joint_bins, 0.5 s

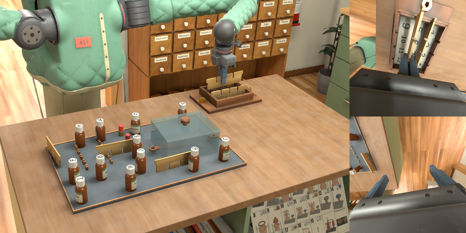R joints -1 111 10 106 112 -93 19, 598 -619 284, 0 0 -100, 0 -100 0, 110. L joints 106 78 -102 134 92 -92 -41, 536 383 85, 1 5 -100, 99 -11 0, 3. Torso joints 529. Base. Camera 1794 -728 861, -71 50 -50, 56 83 4

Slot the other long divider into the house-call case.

128 128 128 128 128 128 128 255 125 128 127 129 125 130 128 1 128 128 128 128
